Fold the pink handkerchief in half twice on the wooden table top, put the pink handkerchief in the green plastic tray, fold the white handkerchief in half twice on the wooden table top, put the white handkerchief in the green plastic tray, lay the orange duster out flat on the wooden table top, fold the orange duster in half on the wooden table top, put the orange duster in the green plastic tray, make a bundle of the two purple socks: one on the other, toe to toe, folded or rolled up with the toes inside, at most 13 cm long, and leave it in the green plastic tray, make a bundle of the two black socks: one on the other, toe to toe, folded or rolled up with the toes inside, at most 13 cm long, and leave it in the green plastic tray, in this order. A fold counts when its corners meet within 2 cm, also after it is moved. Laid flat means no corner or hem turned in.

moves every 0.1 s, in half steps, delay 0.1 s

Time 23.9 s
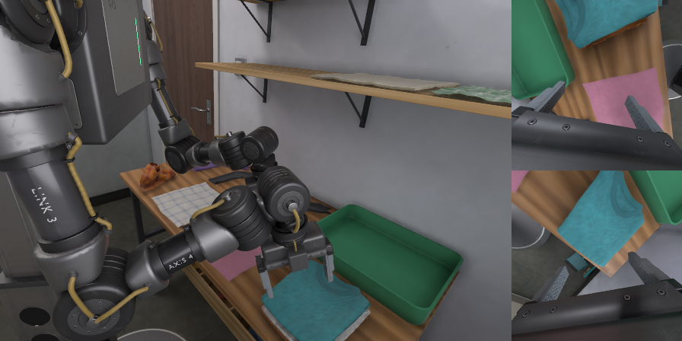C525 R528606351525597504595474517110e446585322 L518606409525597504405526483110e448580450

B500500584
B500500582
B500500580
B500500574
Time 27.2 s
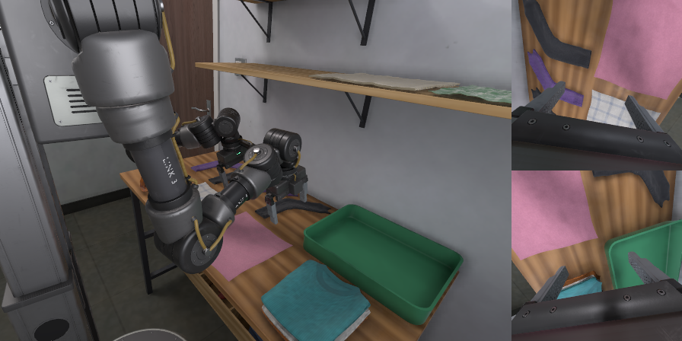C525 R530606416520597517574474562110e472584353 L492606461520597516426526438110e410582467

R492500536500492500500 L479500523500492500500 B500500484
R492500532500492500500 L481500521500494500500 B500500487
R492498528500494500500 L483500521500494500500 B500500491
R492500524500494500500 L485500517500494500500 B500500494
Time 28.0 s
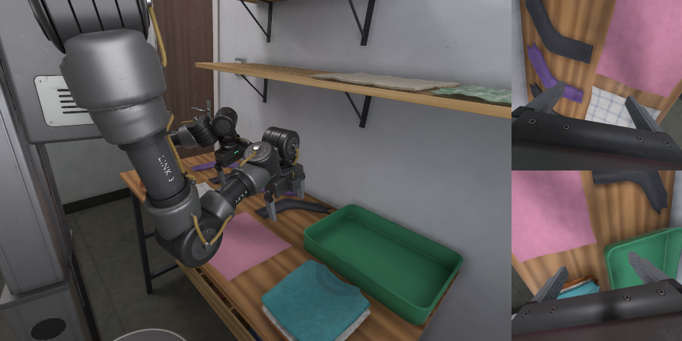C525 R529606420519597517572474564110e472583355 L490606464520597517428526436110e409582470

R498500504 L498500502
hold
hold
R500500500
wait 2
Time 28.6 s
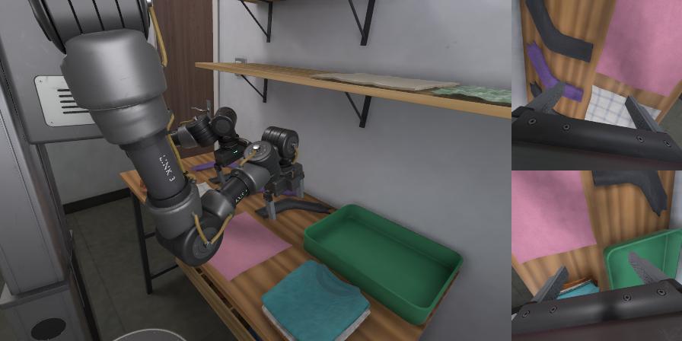C525 R528606421519597517572474564110e472583356 L489606464520597517428526435110e408583470

R500510502498500502492 L504510500498500502492
R502522504496500506480 L508522503496500506480
R504534506494500508500 L510534505494500508500
R505538508494500508474 L512540505494500508480
R505546508492500507500 L514546505493500510500
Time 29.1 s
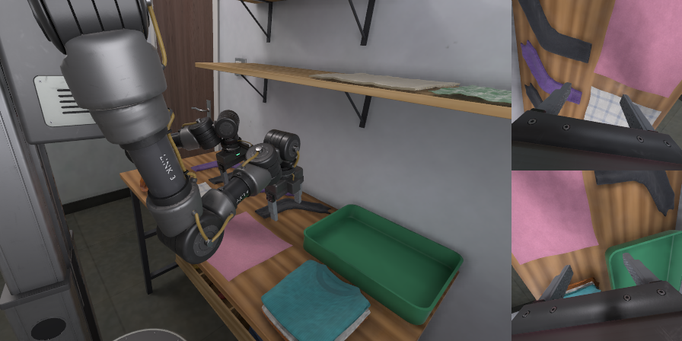C525 R529610421516598514573478565090e473582357 L490610465517598514427522435090e409583467

R503552508491500509477 L514552505491500509477
R503560508489500513500 L514560503489500511500
R503566508489500513474 L512566503489500513474
R504568506489500513500 L510568503489500513500
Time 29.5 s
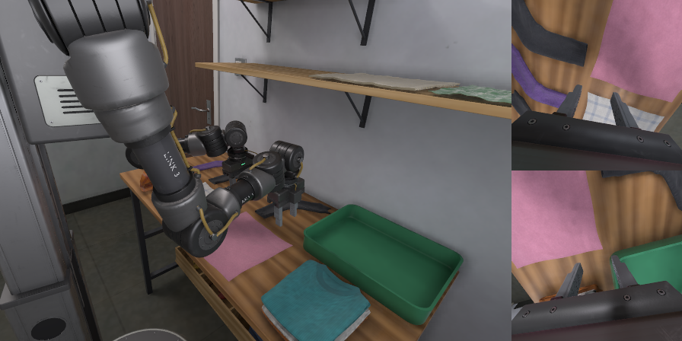C525 R530622424508599507574489566046e475581362 L493622466508599507426511434047e414583459

R502568504489500513491 L506566502489502513491
R500562502491500509500 L504562500491502509500
R498558500 L502558500
R500550500 L500552502
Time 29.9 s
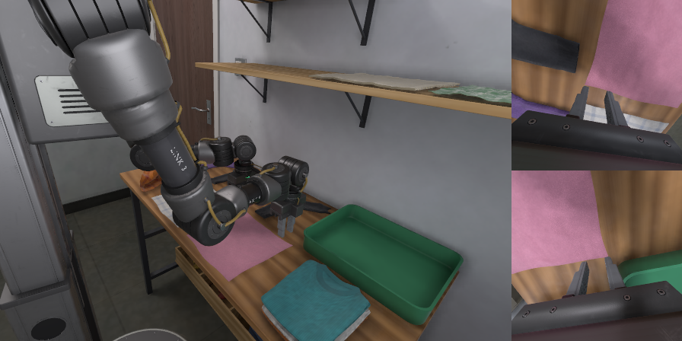C525 R530634424500600500575500567030e478579366 L495634466500600500425500434030e417582456

R500542500 L498542500
R500536500 L498536500
R498530500 L500530500
R500518500 L500518500
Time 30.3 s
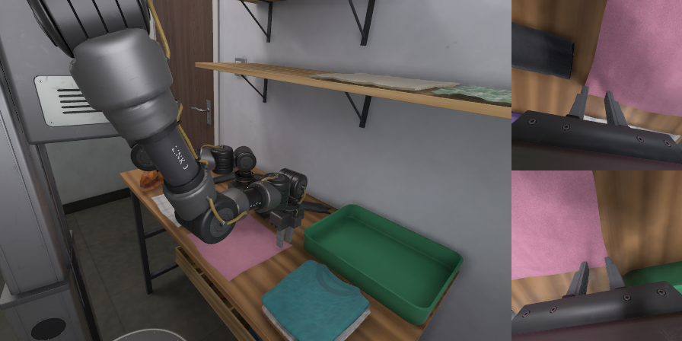C525 R530644424500600500575500567030e479578367 L495644466500600500425500434030e418582455

hold
hold
hold
hold
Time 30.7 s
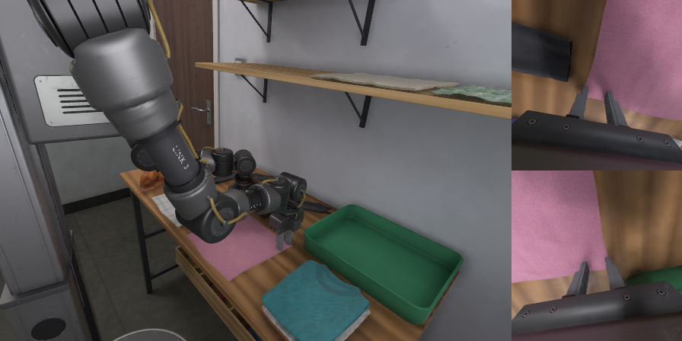C525 R530646424500600500575500567030e479578367 L495646466500600500425500434030e418582455

R500506500 L500504500
R500510500 L500508500
hold
hold
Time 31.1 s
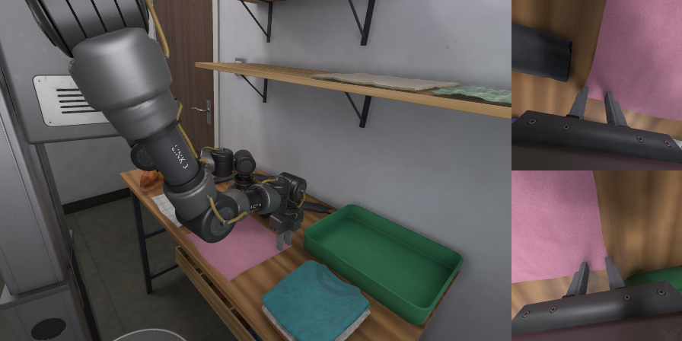C525 R530646424501600500575499567030e479578367 L495646466501600500425500434030e418582455

R500510500500500502495 L500508500500500502496
hold
hold
hold
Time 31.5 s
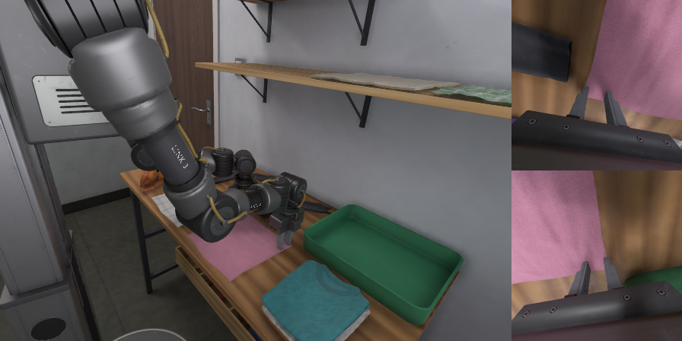C525 R530646425500600500575500567026e479578367 L495646466500600500425500434027e419581455

R500510498500500500496 L500508500500500500495
hold
R500510498500500500495 L500508500500500500496
hold
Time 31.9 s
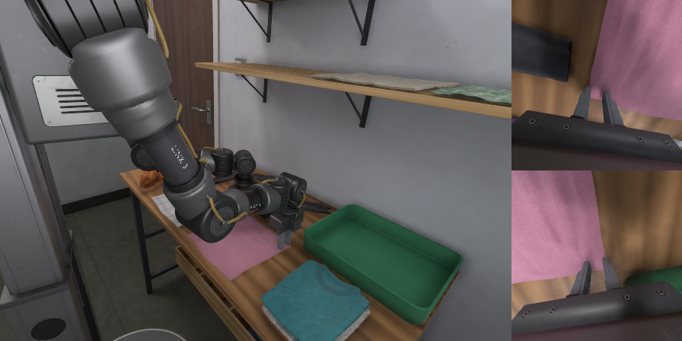C525 R530646424500600500575499567018e479578367 L495646466500600500425500434019e419581455

R500510498500500500496 L500508500500500500495
hold
R500510500500500500495 L500508502500500500495
hold
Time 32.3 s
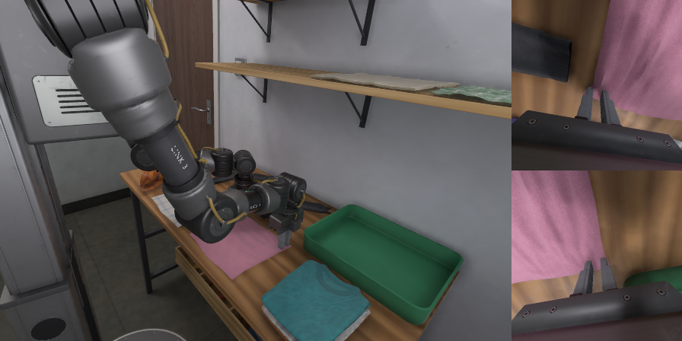C525 R530646424500600501575499567011e479578367 L495646466501600500425501434011e418582455

R502510500500500500496 L500508502500500502496
hold
L500508502500500502495
L500508502500500500495
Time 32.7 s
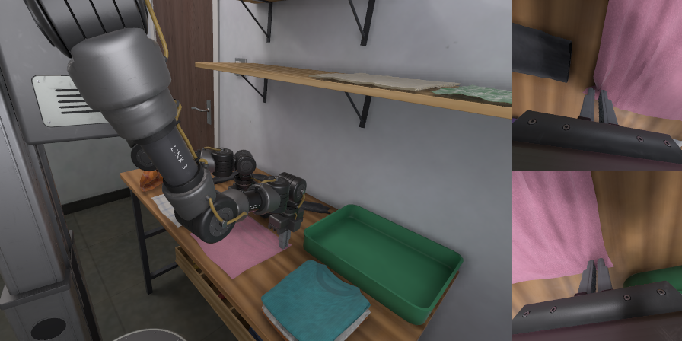C525 R530646424500600501575499567005e479578367 L495646466500600500425500434004e419581455

hold
hold
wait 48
R500504498 L498500500
R500496498 L498494500
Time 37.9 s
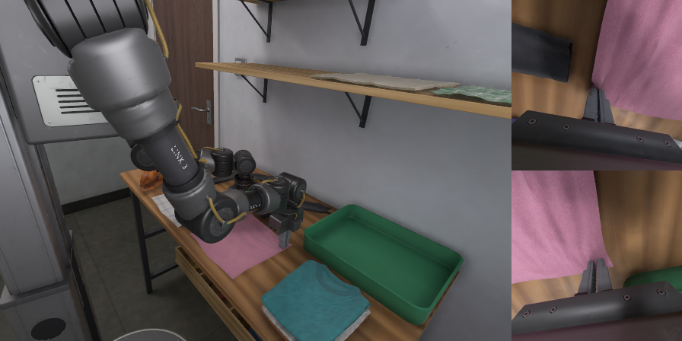C525 R530646424500600501575499567005e479578367 L495646466501600500425501434002e418582455

R498486498500502500495 L498484500
R496476496 L496474498
R492468494502500496500 L492468494504500496500
R490470493504500494500 L490470493506500492500
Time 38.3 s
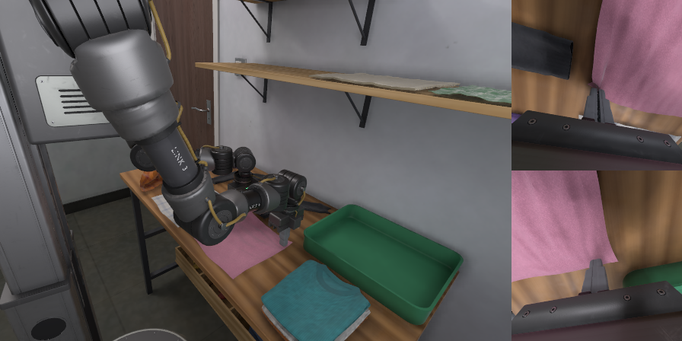C525 R529643424500600501575499566000e478579366 L494642466500600500425501434002e417582455

R492482495504500494500 L494482496
hold
hold
hold
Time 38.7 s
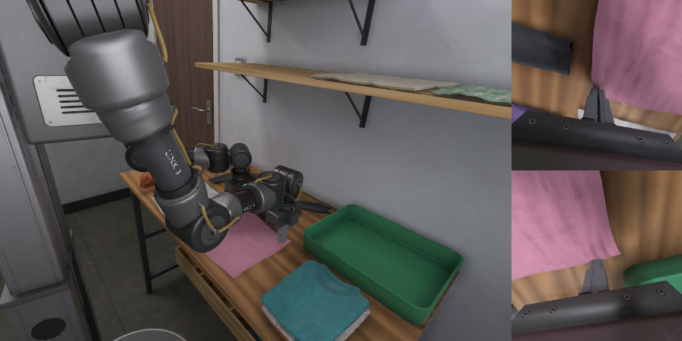C525 R528639423504600503575495566000e475581363 L493639465504600503425505434002e414583456

R500500500 L500500500
hold
R500498502500500500510
R501500510
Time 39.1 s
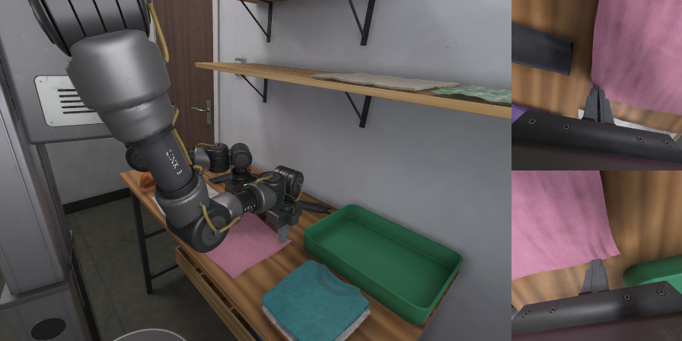C525 R528639423504600503575495566000e475581363 L493639465504600503425505434002e414583456

R503502516498500502524
R505504522498500504500
R505504522498500504521
R503508520498500504500
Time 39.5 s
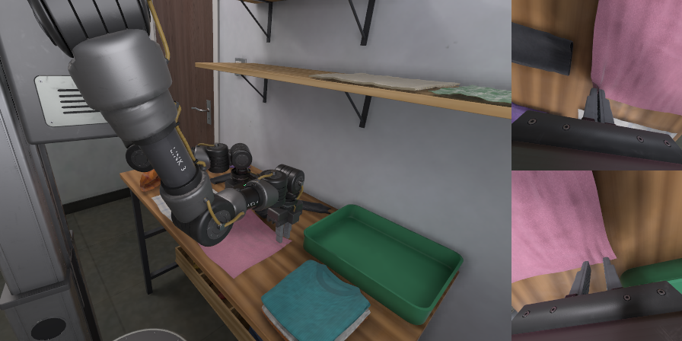C525 R529640426502600502575497566031e477579365 L493639465503600503425505434002e414583456

R501512512496500504508
R502518504
R502522502
R500522500
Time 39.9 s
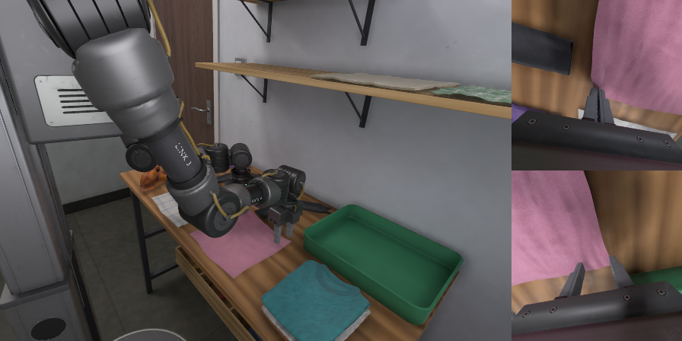C525 R529643429500600500575500566046e480577370 L493639465503600503425505434002e414583456

R498520500
R498516500
R500512500
hold
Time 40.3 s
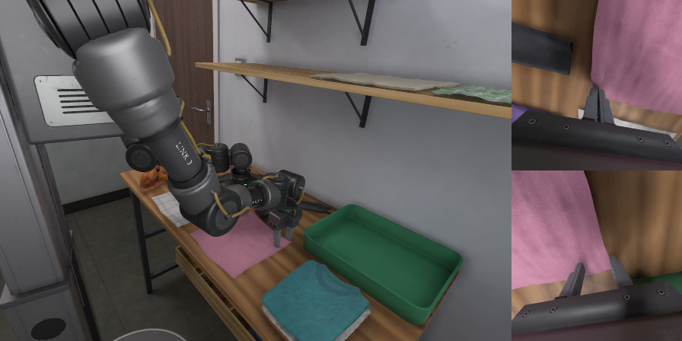C525 R529646429500600500575500566046e480577370 L493639465504600503425505434002e414583456

hold
hold
R500508500500500500496
hold
hold
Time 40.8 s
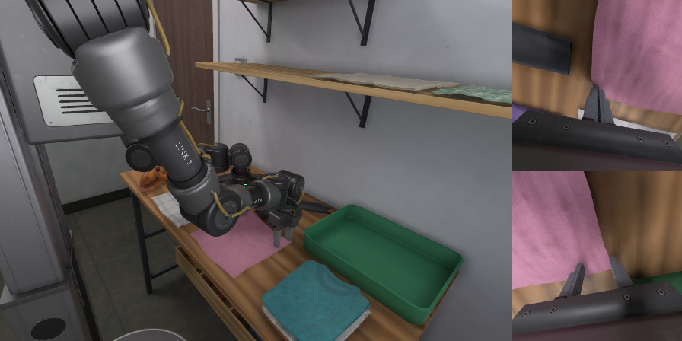C525 R529646429501600500575500566043e480577370 L493639465504600503425505434002e414583456

hold
R498508498500500502496
hold
hold
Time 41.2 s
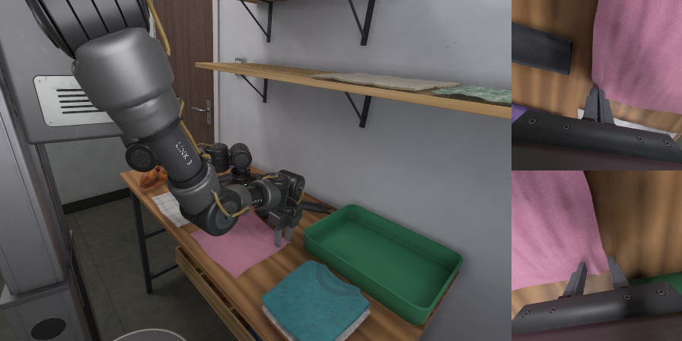C525 R530646429500600500575500566038e480577370 L493639465504600503425505434002e414583456

hold
R498508498500500500495
hold
hold
hold
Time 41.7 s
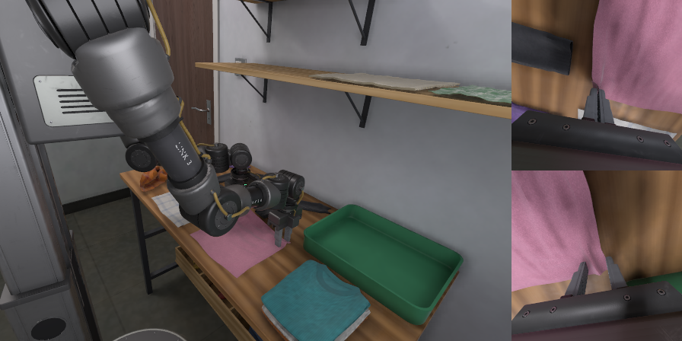C525 R529646429500600500575500566033e480577370 L493639465504600503425505434002e414583456

R498508498500500502496
hold
hold
hold
R500508498500500500496
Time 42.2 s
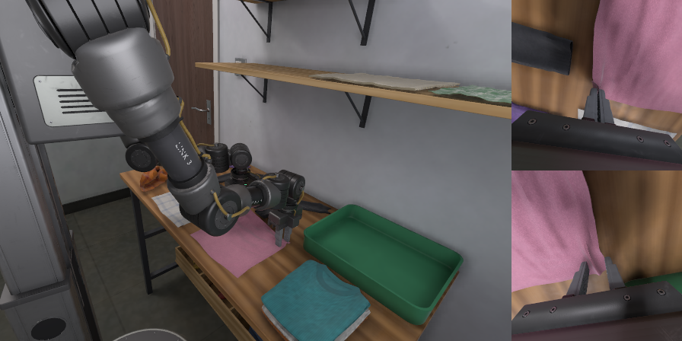C525 R529646429500600500575500566030e480577370 L493639465504600503425505434002e414583456

hold
hold
hold
R498508498500500500496
hold
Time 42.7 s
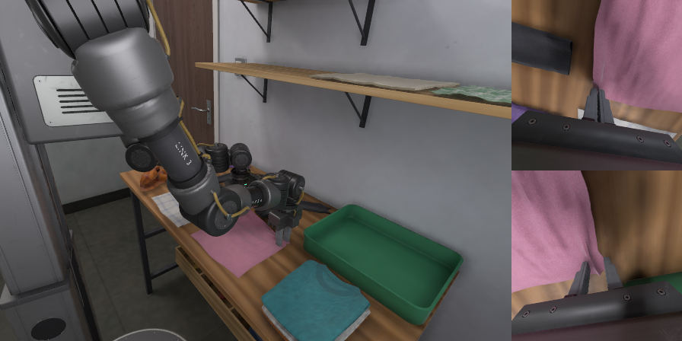C525 R529646429500600500575500566022e480577370 L493639465504600503425505434002e414583456

hold
hold
R500508498500500502496
hold
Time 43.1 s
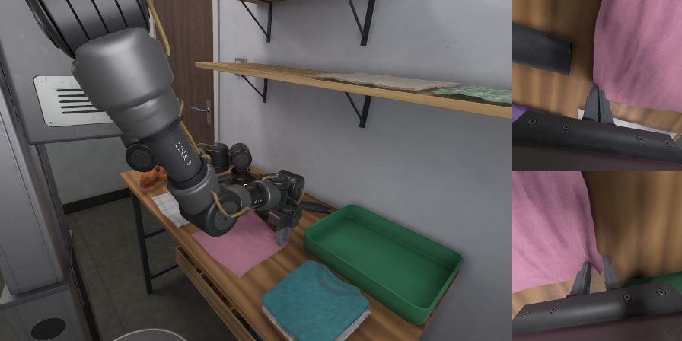C525 R529646429500600500575500566018e480577370 L493639465504600503425505434002e414583456

R500508498500500500497
R500508498500500500491
hold
R498508498500500500508
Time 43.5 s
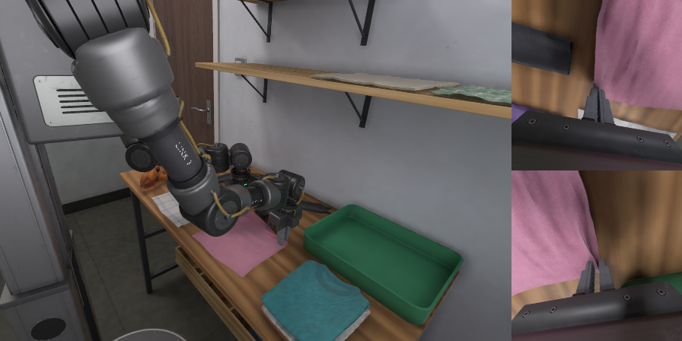C525 R529646429500600500575500566010e480577370 L493639465504600503425505434002e414583456

hold
hold
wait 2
R500508498500500502496
hold
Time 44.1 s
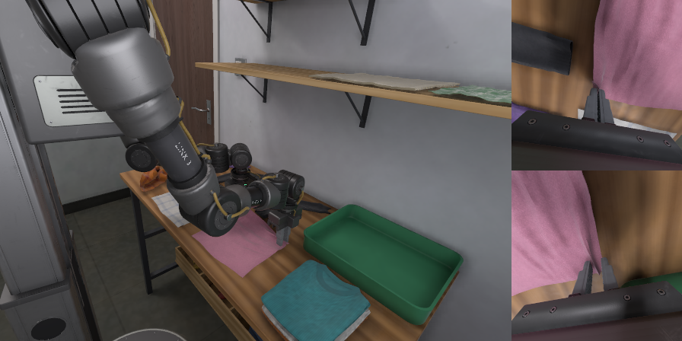C525 R529646429500600500575500566017e480577370 L493639465504600503425505434002e414583456

hold
hold
hold
hold
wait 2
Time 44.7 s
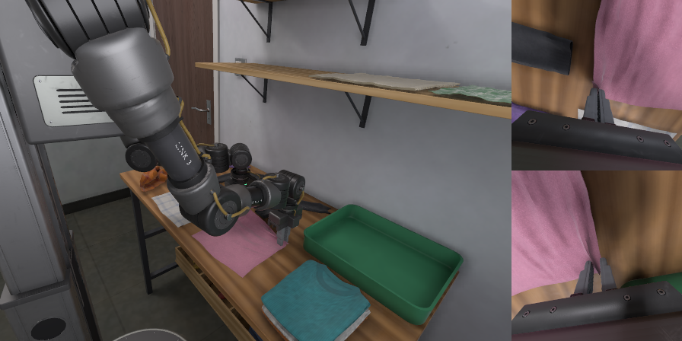C525 R529646429500600500575500566014e480577370 L493639465504600503425505434002e414583456

R500508498498500500496
hold
R498508498500500500500
hold
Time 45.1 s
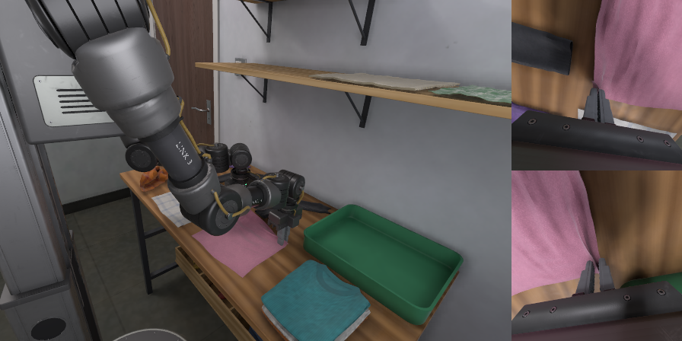C525 R529646429500600500575500566010e480576370 L493639465504600503425505434002e414583456

R498508498500500500497
hold
R500508498500500500503
hold
R500508498500500502495
hold
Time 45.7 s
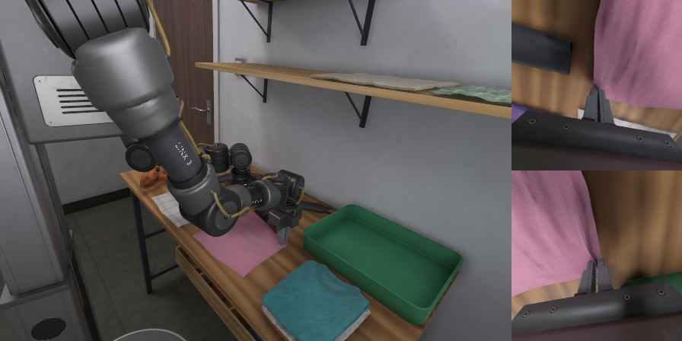C525 R529646429500600500575500566006e480577370 L493639465504600503425505434002e414583456

hold
hold
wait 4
R500500498500500498500 L500498500
R500492498 L500498500502500498500
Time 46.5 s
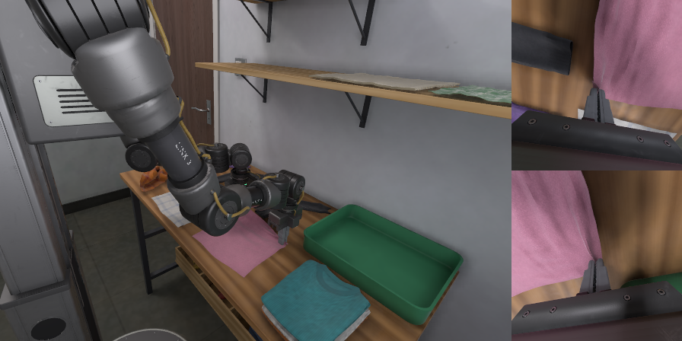C525 R529646429500600500575500566002e480577370 L493639465504600503425505434002e414583456

R500484498502500498500 L498496498
R498478496502500498500 L496494498
R496476496504500496500 L494488498502500498500
R496472496506500492500 L492486495504500496500
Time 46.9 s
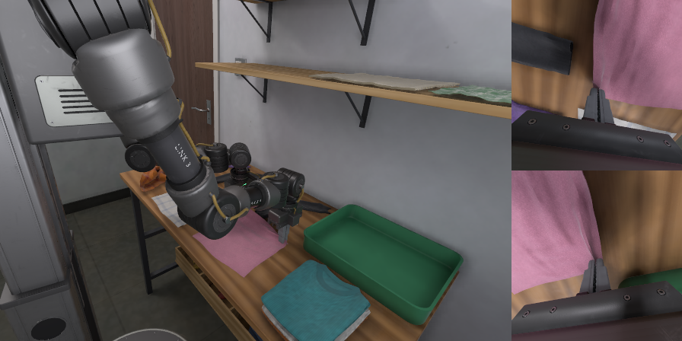C525 R529643428501600501575498566002e479578368 L493638465504600504425506434002e413583457

R493470490507500490500 L489480491506500494500
R487468485509500491500 L485474489506500492500
R483468481511500489500 L479470485507500490500
R479470477511500487500 L477470483509500491500
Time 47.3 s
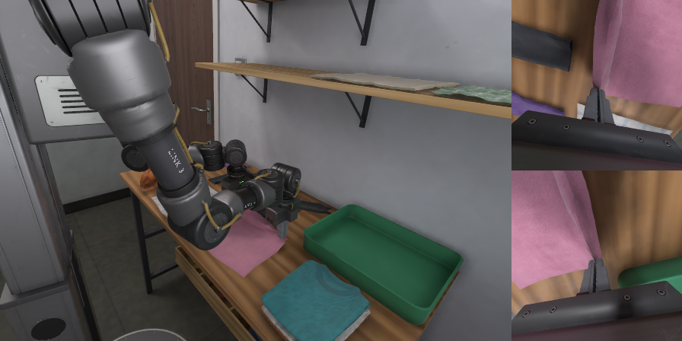C525 R528637427507600506574491566002e475581363 L491634463508599508425511434002e409584459

R477472477511500489500 L475472480509500491500
R479476479509500491500 L475478480509500491500
R479482479506500492500 L473482480506500492500
R479486479506500492500 L473486480506500492500
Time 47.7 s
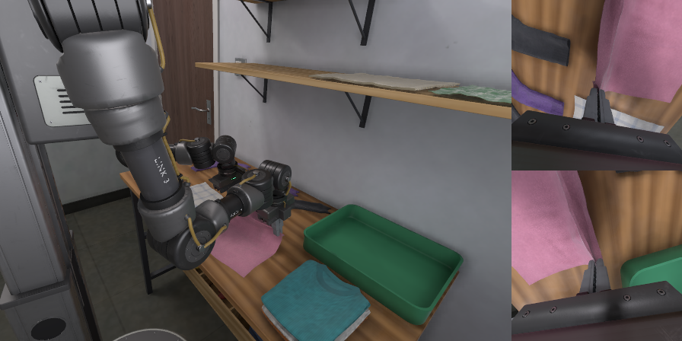C525 R524631422515598514573480565002e468584353 L486629459515598514426520435002e402584466

R481488479506500492500 L473488480504500494500
R483488481506500492500 L475490482504500494500
R485492483504500494500 L477492484504500494500
R487496485504502496500 L479494487504500496500
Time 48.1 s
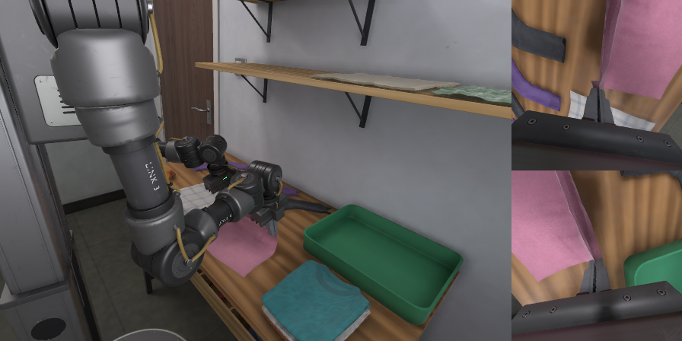C525 R519628418520596518572473564002e464586345 L481626455520596517428526436002e398583474

R491498487502502496500 L481496489504500498500
R491498487502500496500 L485498491504498498500
L490500495
hold
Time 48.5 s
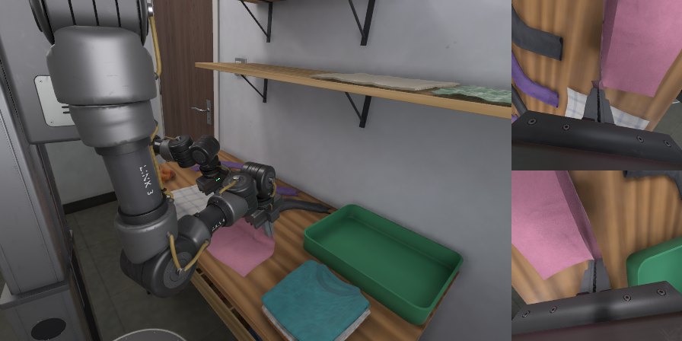C525 R516628416522595520571470563002e462586340 L477625452523595520429530437002e398582480

L498500502
hold
hold
R500504494500502498500 L494506498502500500500
R497508490502500496500 L490510493502500498500
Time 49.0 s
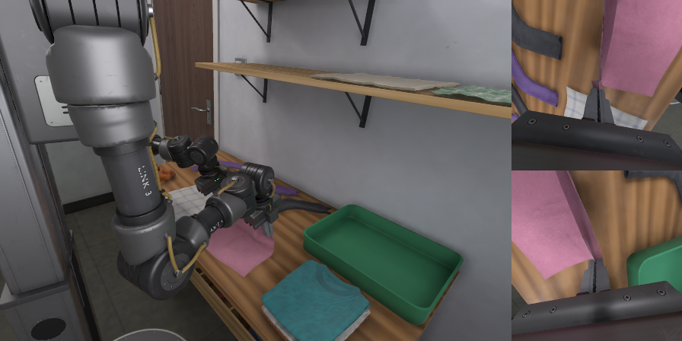C525 R516627416522595521571469563002e462586339 L477625452523595520429531437002e398581481

R493512488502500494500 L489512491504498496500
R491514487502498494500 L487514489504498496500
R491516485502498494500 L485518487504498496500
R491518485504498494500 L485520485504498494500
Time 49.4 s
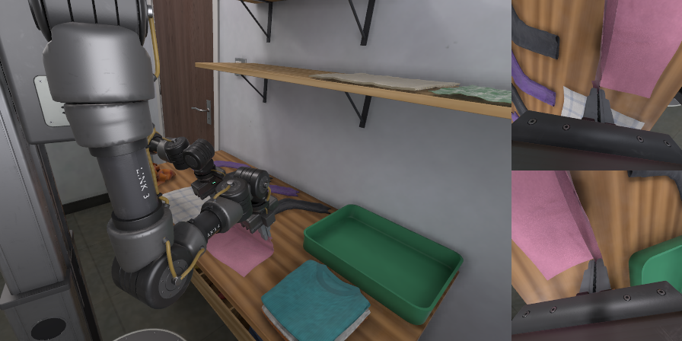C525 R514629414525594523570466563002e462586334 L474627450526594522430534437002e399580485

R487522483505498492500 L481522483506498492500
R485524481505498490500e513492449 L479526481506496492500
R485526479505498490500e515490447 L479528479506496492500
R485526479507498490500e515490451 L479530477506496494500
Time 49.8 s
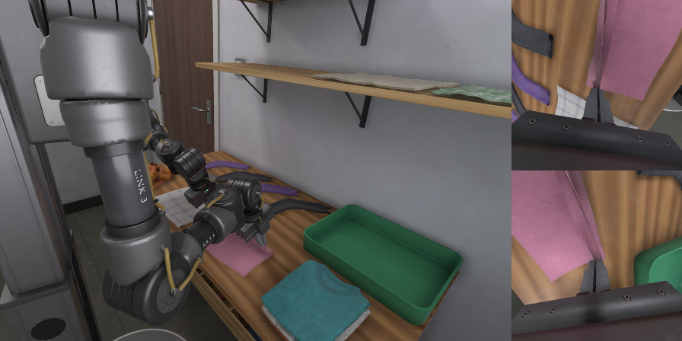C525 R511633411529592526567461563002e463585326 L471631446530592526433540437002e406576492

R487528479505498492500e517490455 L479530479504498494500
R487528481505498492500e512492465 L481530479504498494500
R487526485504498494500e508492472 L483528483504498494500
R489522485502498494500e506494476 L485526485504498494500
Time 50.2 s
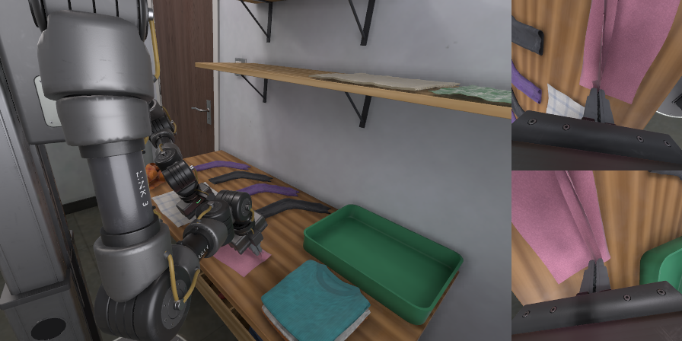C525 R508638407533589530564455563002e465583317 L467637441534589529436545437002e415572493

R493520488502498494500 L489522485502498496500
R495518488502498494500 L491520487502498498500
R495514490 L491516489502498498500
R495512492500500496500 L493514492502498496500
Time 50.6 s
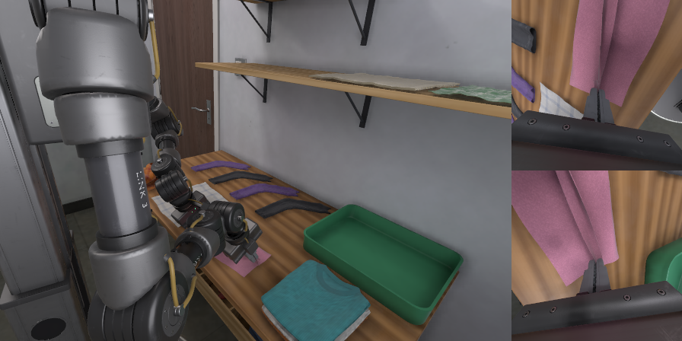C525 R506642405536587533561452563002e465582313 L464642438536588532439548437002e421572491

hold
R500504498500500498500
hold
hold
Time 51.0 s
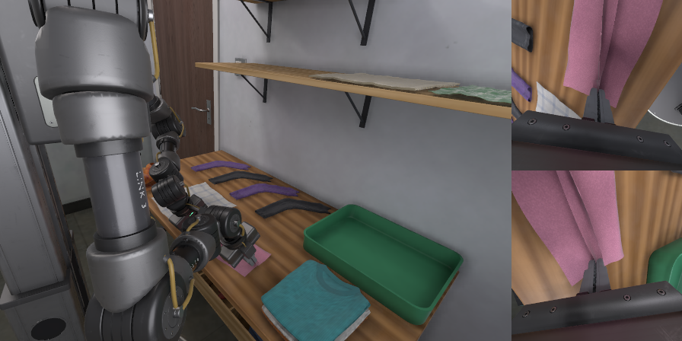C525 R505644404537587533560450563002e465582312 L463644437538587533440550437002e424571490

L498500500
L496500498
L492502494
L489502491
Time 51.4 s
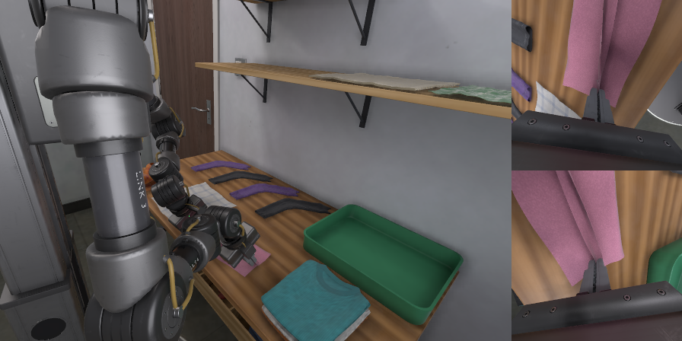C525 R505644404537587533560450563002e465582312 L463644437538587533440550437002e423571490

L487502489
L489500491
hold
hold
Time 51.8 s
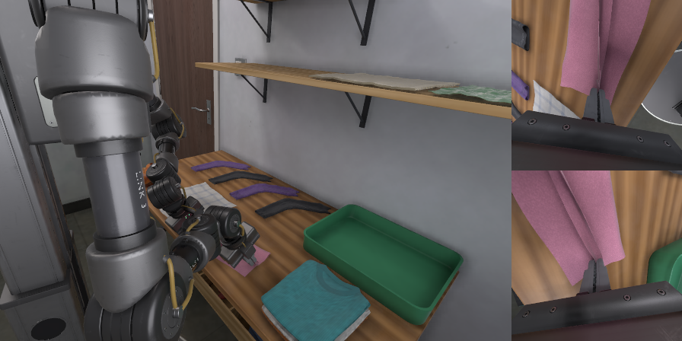C525 R505644404537587533560450563002e465582312 L461644435538587533440550437002e424572488

hold
R508498503500500500510 L502498504500500502507
R510496507500500500514 L505496508500500502512
R511494509 L507494510
R509494511500500500516 L509494509500500500509
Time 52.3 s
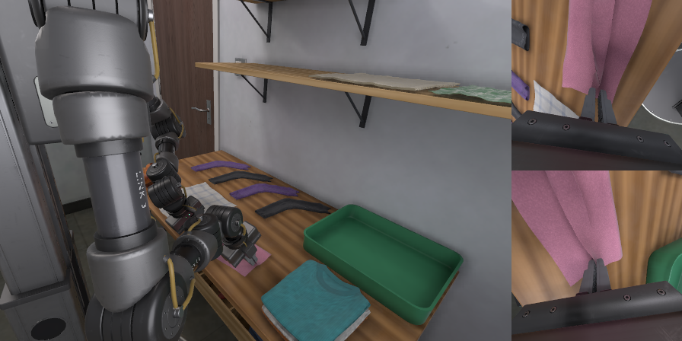C525 R506644404537587533560450563009e466582313 L461644436537587533440549437014e423572489

R509492511 L507494508
R507494510500500500512 L507494508500500500510
R507492508 L507492508
R507494508500500500513 L508494506500500500512
